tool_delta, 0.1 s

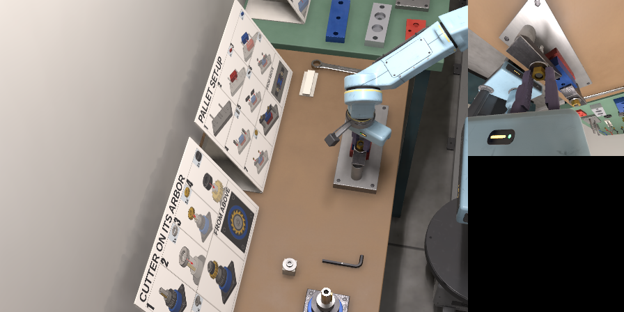R 200 1504 1123, 0 100 1, -78 -1 63, 21. Base. Camera 1617, -6 81 59, 100 7 0

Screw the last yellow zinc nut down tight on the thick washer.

R496497498500501550479 B500500500
